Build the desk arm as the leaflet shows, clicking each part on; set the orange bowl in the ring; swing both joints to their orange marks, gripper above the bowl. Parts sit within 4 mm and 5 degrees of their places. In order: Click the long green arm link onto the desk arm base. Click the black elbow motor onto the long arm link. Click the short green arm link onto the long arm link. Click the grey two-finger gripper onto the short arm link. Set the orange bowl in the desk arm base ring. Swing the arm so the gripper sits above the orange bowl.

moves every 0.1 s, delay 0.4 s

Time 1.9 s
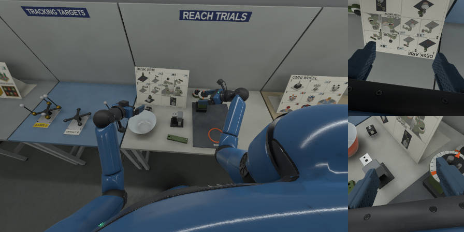C555 R548651392434558548558500581094e561645294 L446636363524557578404500529094e442648252

B503485504
B504475507
B506467508
B507458510
R503502502500500501500 B509452512
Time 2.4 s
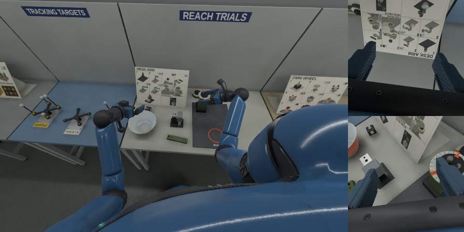C555 R548651392434558548558499581094e561645294 L447636363524557579404500529094e442649252

B510446514
B511443515
B511441515
B511440515
B510440515
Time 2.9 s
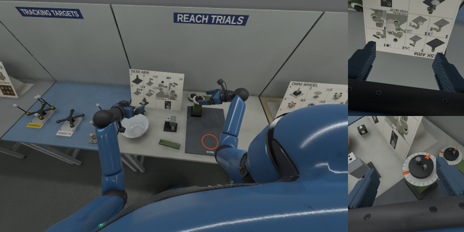C555 R548651392433557548558500581094e558645292 L446636363524557579404500529094e439648251

B510443515
R500499499 B510447513
B509453512
B507460510
B505468509
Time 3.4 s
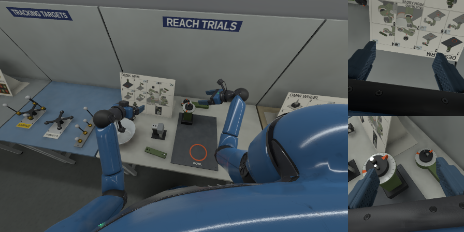C555 R548651392433557548558500581094e558645292 L446636363524557578404500529094e439648251

B504477506
B502486503
hold
hold
hold
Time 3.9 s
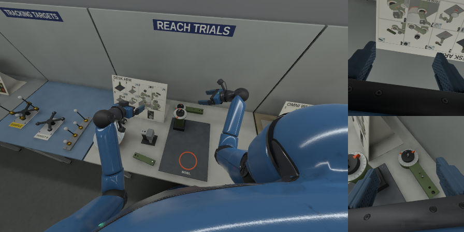C555 R547651392433557548558500581094e559645292 L446636363524557578404500529094e440648251

hold
hold
hold
R501501500
R500504499e500505500 L500504500e500505500
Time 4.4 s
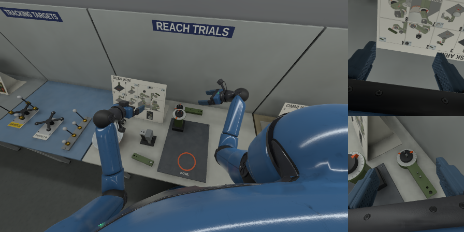C555 R548651392433557548558500581094e561645294 L447636363524557579404500529094e442648253

R499511499e500512500 L499512499e500512500
R499518500e500518500 L499519499e500519499
R500523500e500521499 L500524500e500521498
R500525500e500521499 L500525501e500522498
R501524500e500521499 L500523500e500521498
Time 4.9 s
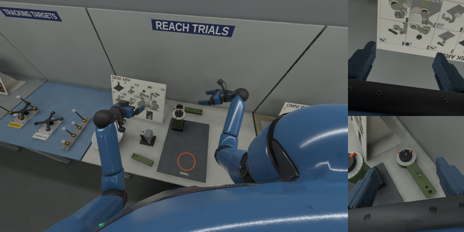C555 R548651392433557548558500581094e560645294 L446636363524557578404500529094e441648252

R500521500e500520500 L500520499e500520499
R500519500e500520500 L500519499e500520500
R500518499e500520500 L500518500e500520501
R500519500e500520500 L500519500e500520501
R500519500e500520500 L500519500e500520500
